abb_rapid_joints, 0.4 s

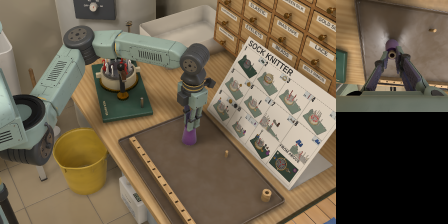R joints -51 100 82 103 78 96 -62, 716 -12 93, 0 0 -100, 15 -99 0, 18. Torso joints 608. Base. Camera 195 -811 1016, 35 64 -68, 88 -47 2
MoveAbsJ [-51.3,100.4,81.7,103.3,78.2,95.6,-62.2], vmax, fine, tool0;
g_MoveTo 17.8;
Set_torso [608.3];
Set_base [0.0,0.0,0.0];

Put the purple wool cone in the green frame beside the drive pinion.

MoveAbsJ [-51.3,101.2,80.7,102.7,77.2,96.4,-61.8], vmax, fine, tool0;
g_MoveTo 0.5;
Set_base [0.1,-0.1,0.0];
